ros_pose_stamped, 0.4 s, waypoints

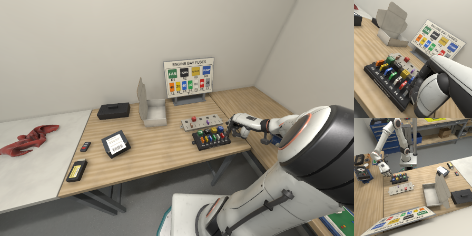R 482 -137 80, 16 24 -96, 79 55 27, 0, tips 30 63 114, 25 67 176, 9 62 106, -15 57 94, -31 55 85. Base. Camera 23 158 640, 72 2 -69, 3 -100 0
pose: {position: {x: 0.4819, y: -0.1367, z: 0.0799}, orientation: {x: 0.450, y: 0.882, z: 0.143, w: 0.016}}
gripper: {position: 0.0000}
thumb: {thumb_x: 0.0299, thumb_y: 0.0625, thumb_z: 0.1140}
index: {index_x: 0.0247, index_y: 0.0668, index_z: 0.1763}
middle: {middle_x: 0.0087, middle_y: 0.0618, middle_z: 0.1059}
ring: {ring_x: -0.0145, ring_y: 0.0568, ring_z: 0.0937}
little: {little_x: -0.0314, little_y: 0.0552, little_z: 0.0847}
base: {forward: 0.0000, left: 0.0000, turn_left: 0.000}

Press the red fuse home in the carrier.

pose: {position: {x: 0.4800, y: -0.1203, z: 0.1001}, orientation: {x: 0.449, y: 0.882, z: 0.140, w: 0.015}}
thumb: {thumb_x: 0.0301, thumb_y: 0.0627, thumb_z: 0.1135}
index: {index_x: 0.0245, index_y: 0.0682, index_z: 0.1765}
middle: {middle_x: 0.0087, middle_y: 0.0618, middle_z: 0.1060}
ring: {ring_x: -0.0145, ring_y: 0.0568, ring_z: 0.0936}
little: {little_x: -0.0313, little_y: 0.0556, little_z: 0.0850}
